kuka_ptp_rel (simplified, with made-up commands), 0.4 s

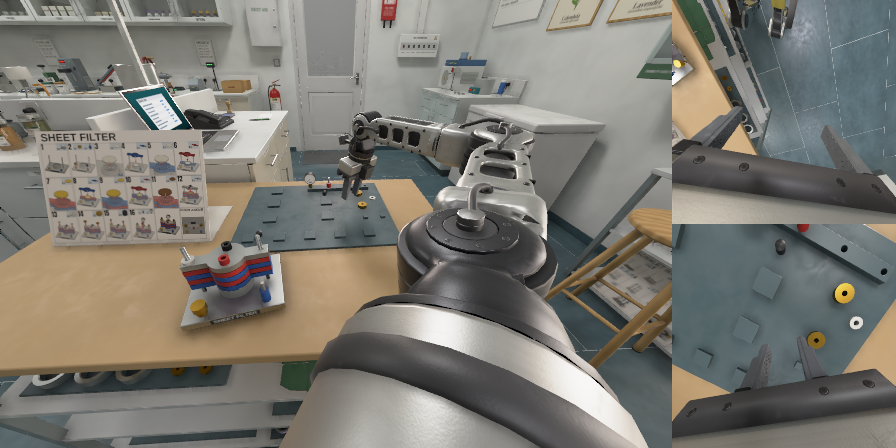R joints 79 99 -80 80 -87 77 -2, 332 -645 881, 21 -6 -98, -29 -96 0, 36. L joints 136 40 -99 82 123 -115 47, 407 223 1171, 0 0 -100, 0 100 0, 110. Torso joints 324. Base. Head -62 36. Camera 81 -77 1213, 38 -71 -59, -88 -47 0

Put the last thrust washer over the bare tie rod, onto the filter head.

R: PTP_REL {A1 -2.77, A2 -3.75, A3 -2.03, A4 -21.15, A5 4.34, A6 -5.27, A7 -7.22}
